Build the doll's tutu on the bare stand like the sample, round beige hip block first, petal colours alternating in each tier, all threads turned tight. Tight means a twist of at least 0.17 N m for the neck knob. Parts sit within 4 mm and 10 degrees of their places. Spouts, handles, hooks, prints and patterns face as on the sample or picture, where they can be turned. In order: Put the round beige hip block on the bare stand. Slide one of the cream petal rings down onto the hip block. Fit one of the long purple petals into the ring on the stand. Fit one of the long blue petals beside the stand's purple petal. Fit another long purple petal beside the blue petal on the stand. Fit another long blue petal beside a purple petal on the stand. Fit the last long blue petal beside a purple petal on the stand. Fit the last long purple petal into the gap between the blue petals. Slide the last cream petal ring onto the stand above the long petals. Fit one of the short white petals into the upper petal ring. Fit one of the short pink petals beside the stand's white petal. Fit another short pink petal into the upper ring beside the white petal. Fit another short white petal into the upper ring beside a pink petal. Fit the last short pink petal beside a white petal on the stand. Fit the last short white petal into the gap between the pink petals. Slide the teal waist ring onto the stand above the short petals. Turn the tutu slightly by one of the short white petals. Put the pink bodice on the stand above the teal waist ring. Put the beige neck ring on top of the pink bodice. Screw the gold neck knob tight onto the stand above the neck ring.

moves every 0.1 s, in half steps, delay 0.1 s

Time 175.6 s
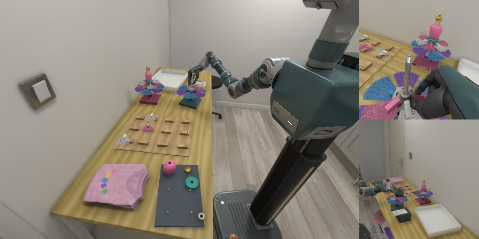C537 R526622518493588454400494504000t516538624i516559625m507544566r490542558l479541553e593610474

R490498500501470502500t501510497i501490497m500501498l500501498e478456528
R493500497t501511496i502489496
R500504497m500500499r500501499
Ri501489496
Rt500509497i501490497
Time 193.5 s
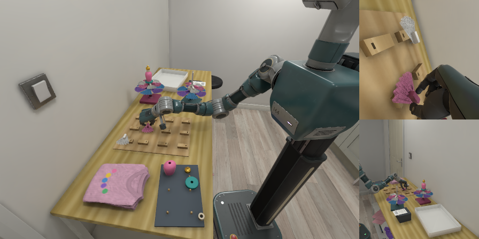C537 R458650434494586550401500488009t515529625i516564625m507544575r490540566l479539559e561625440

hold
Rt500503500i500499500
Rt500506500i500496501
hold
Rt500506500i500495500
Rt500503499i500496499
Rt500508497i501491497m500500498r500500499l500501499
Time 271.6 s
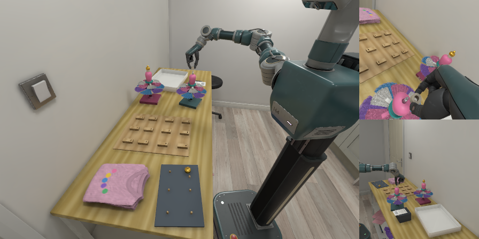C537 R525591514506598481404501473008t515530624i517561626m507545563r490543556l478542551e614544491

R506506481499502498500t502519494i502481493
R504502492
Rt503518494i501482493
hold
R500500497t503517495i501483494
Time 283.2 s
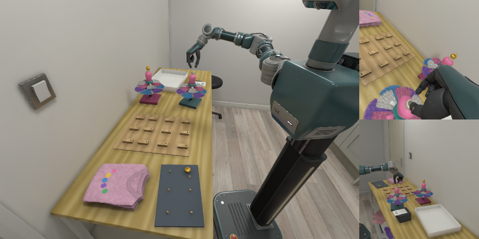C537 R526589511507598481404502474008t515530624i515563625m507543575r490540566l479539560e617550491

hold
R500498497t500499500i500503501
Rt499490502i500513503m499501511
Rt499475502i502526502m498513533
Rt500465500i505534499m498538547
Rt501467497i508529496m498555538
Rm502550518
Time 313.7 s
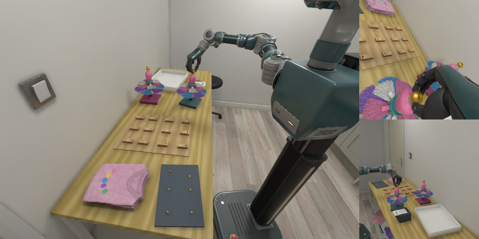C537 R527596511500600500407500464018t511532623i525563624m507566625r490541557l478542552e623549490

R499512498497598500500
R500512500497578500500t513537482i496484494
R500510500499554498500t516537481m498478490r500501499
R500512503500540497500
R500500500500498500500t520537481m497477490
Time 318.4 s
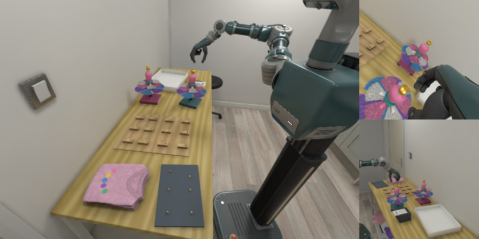C537 R535581515499600499400499508037t515521624i524573626m506573625r490540566l479539560e634538484

hold
hold
hold
hold
hold
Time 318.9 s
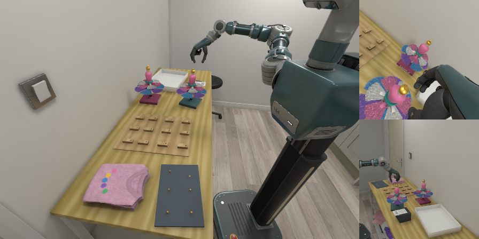C537 R535581515499600499400499508037t515521624i524573626m506573625r490540566l479539560e634538484

done
